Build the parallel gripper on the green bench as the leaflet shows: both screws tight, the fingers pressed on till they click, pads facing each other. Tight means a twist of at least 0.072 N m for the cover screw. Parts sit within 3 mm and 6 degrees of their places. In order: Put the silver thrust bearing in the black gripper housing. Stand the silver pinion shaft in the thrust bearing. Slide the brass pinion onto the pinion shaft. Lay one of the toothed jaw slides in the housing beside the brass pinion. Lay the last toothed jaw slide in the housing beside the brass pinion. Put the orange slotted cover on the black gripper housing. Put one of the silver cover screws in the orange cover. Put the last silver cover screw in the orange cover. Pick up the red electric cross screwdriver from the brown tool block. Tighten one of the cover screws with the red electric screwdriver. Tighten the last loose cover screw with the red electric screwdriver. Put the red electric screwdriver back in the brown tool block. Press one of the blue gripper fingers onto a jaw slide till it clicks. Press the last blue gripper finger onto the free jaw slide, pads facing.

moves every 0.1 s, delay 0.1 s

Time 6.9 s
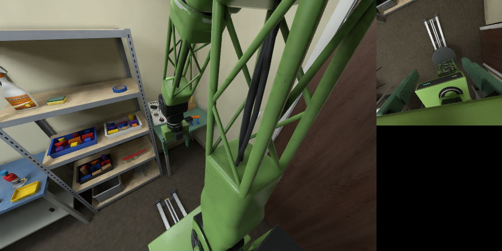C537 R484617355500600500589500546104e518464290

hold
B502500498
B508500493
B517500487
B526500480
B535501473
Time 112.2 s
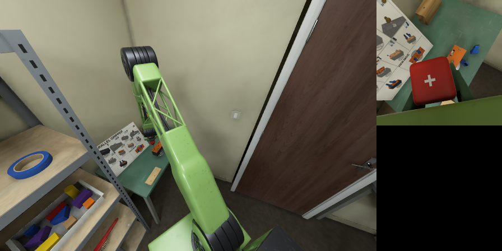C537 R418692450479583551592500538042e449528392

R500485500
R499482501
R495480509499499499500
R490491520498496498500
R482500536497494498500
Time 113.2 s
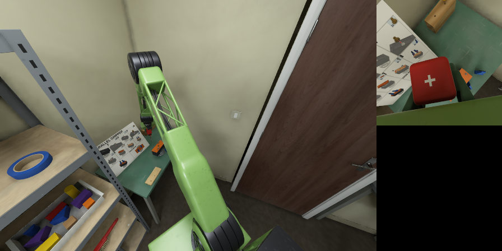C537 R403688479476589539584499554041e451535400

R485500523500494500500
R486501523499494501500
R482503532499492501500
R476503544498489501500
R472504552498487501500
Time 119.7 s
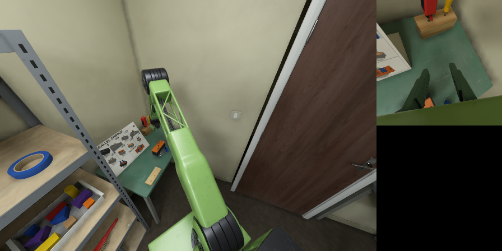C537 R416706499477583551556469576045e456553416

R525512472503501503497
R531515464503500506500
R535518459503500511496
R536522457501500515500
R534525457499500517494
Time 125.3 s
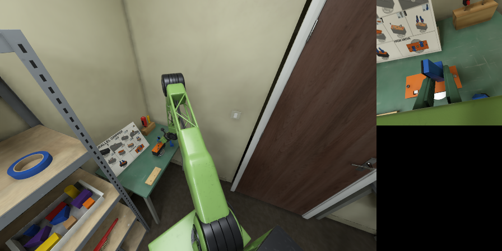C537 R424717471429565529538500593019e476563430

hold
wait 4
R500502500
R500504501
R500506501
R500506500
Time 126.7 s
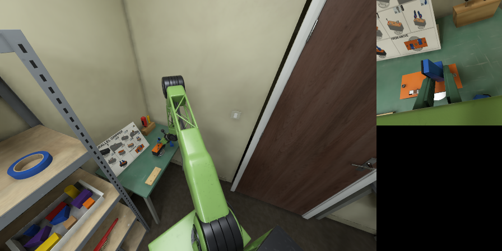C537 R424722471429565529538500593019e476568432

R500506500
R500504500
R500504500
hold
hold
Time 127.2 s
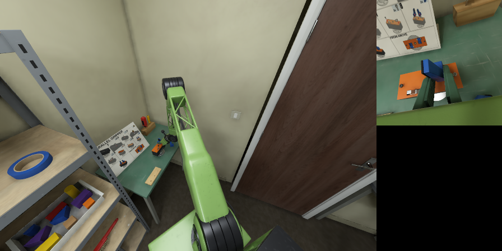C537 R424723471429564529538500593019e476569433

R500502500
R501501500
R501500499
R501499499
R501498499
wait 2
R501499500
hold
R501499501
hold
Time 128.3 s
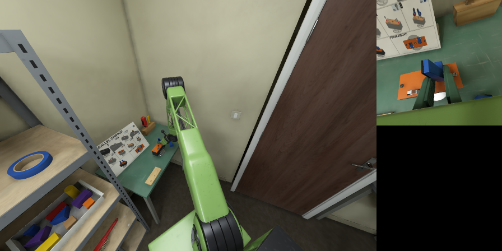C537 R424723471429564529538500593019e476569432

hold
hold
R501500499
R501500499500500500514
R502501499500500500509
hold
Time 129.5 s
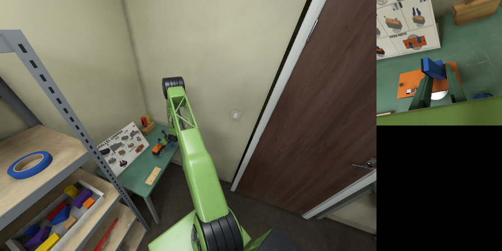C537 R425723471429564529538500593028e477568432

R515487495500501500500
R518487496499504499500
R519490498498508499505
R520497503498515498500
R522504507497521496509
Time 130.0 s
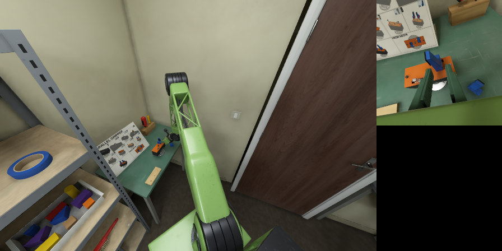C537 R434717469433566534546501589032e481561430

R521508510496525495500
R521510512495528495505
R522512512495528496500
R522511511496528496507
R522511510497528496500
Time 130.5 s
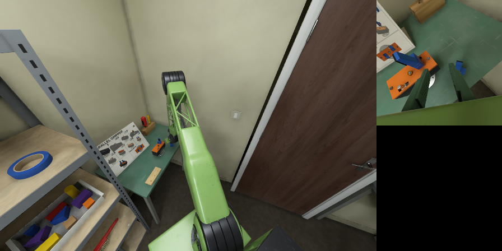C537 R446722475459573554582503558045e475560428

R520512508497527496500
R516512507497522497500
R513512505498516498500
R507510503499510499500
R502507502
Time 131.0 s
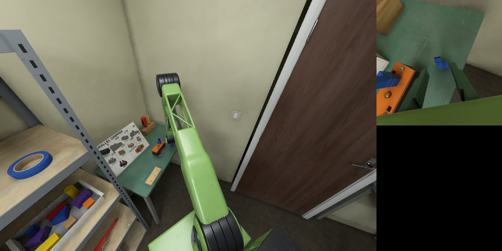C537 R455728478486578561598501522050e468564428

R500503501
hold
hold
hold
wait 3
R500504501
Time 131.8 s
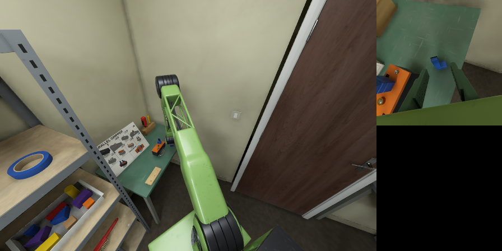C537 R455729479487578562598500520050e468565428

R500509503
R499517507
R498524509
R498527510500499500500
R498527510
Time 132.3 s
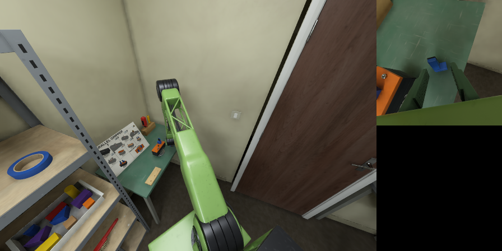C537 R455739482487578561598500521050e467575432

R498523509
R498519506
R499511505
R500507502
R500503501
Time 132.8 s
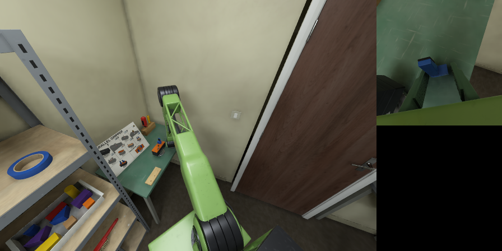C537 R454748486487578561598500521050e467584435

hold
R500499500501500500477
hold
hold
hold
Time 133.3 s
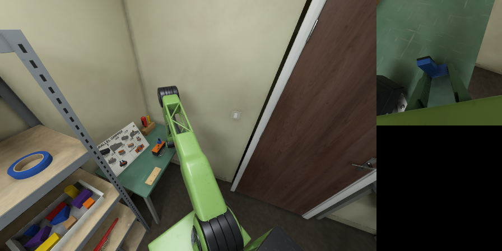C537 R454748486487577562598500521036e467584435

hold
hold
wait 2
R500497499
R501492497
R502484492499501499500
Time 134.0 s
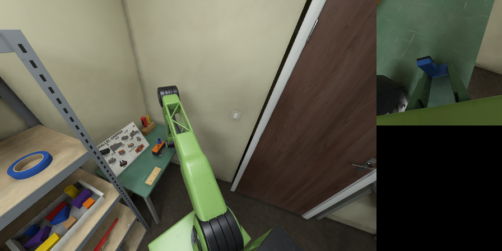C537 R454746485487577562598500521035e467582435

R503478486499504499500
R505470477499508498500
R506464469498512497500
R506460463498515496500
R502460461498517496500
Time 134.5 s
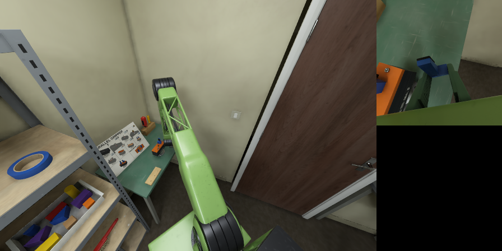C537 R457729472500579561600497505035e461564424

R490466465499518497500
R475472471500517498500
R459480479501515499500
R449485485503514500500
R448491489503513502500
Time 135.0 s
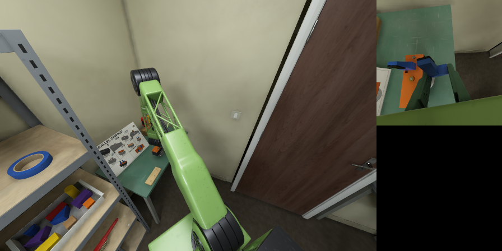C537 R441715458519578560597495475035e439552405

R454497491502512503500
R468503494502508503500
R480508496501505502500
R491508498
R497505500
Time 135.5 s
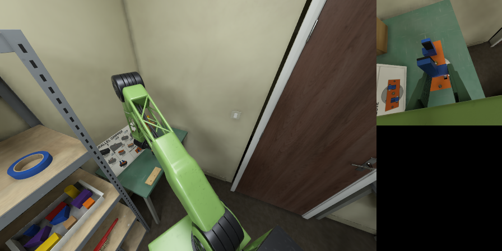C537 R426717455524577558593500462035e426555398

R500503500
hold
hold
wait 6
R500502500
R500504500
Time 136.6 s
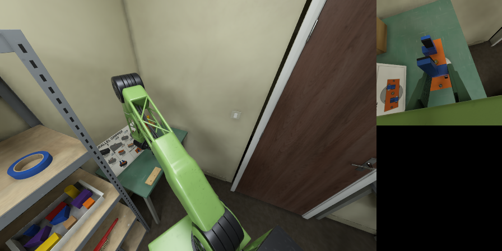C537 R426718455524577559593500462035e426556399

R500505500
R500506500
R500506500
R500506500
R500506500
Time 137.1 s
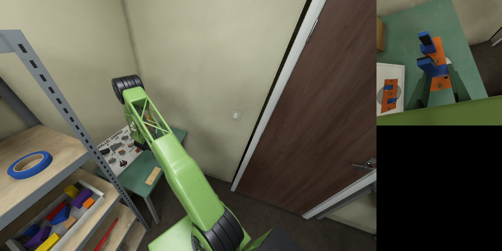C537 R426721455524577558593500462035e425559400

R500507500
R500506500
R500505500
R500504500
R500504500
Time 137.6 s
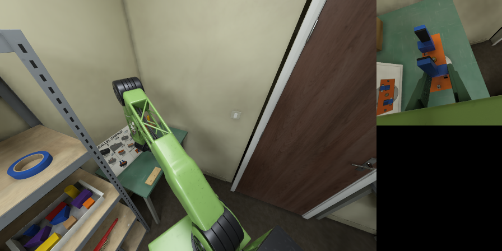C537 R426724455524577559593500462035e424561401

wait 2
R500502500
R500501501
R499499501
R499498501
hold
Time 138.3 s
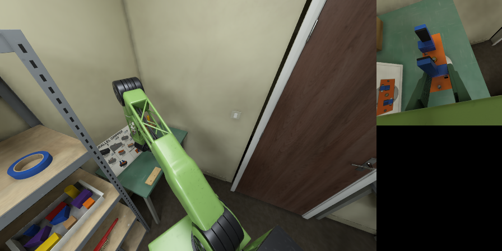C537 R425724455524578558593500462035e424561401

hold
R500498499
hold
hold
R500499499
R499500499500500500514
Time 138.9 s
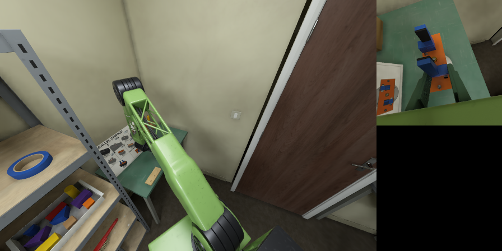C537 R425724455524578558593500462035e424561401

R499500499500500500508
hold
hold
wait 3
R501500500500500499489
hold
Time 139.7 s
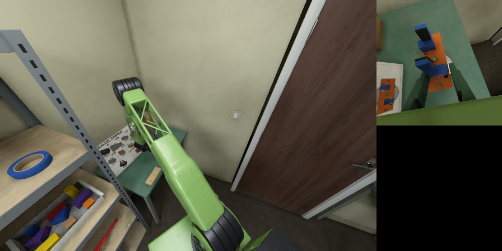C537 R425724455524578558593500462044e424561400

hold
hold
R500500500500500500508
hold
hold
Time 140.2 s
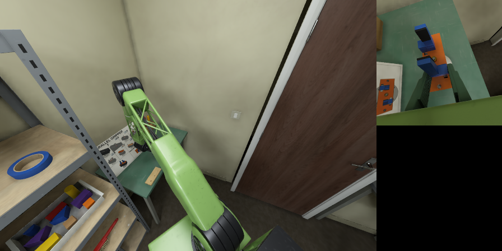C537 R425724455524577558593499462038e424561400

hold
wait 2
R499498498
R498495496
R497490493
R496486490500500500504
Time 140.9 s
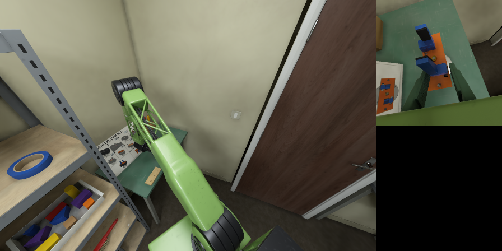C537 R425722453524577558593499462044e424559399

R496479485
R498474482500500500515
R502468480
R506463478500501500520
R509461478
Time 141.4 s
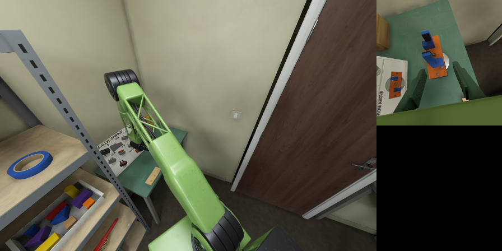C537 R424708444524577559593500462063e425544388

R510464481500500500512
R508474486
R505484491
R502493496
hold
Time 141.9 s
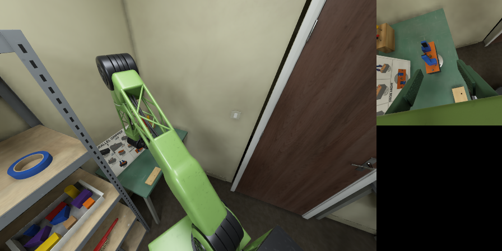C537 R428694436524577559593500462080e429532381

hold
hold
hold
hold
hold
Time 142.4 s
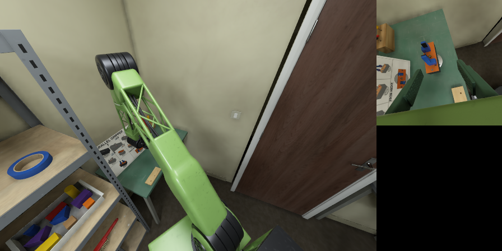C537 R428694436524577559593500462080e429532381

hold
hold
hold
hold
hold
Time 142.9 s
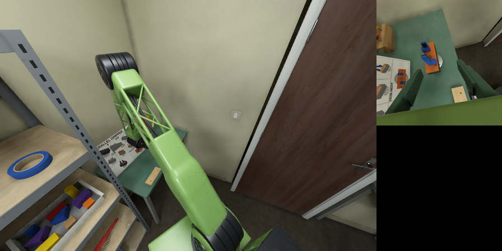C537 R428694436524577559593500462080e429532381

done
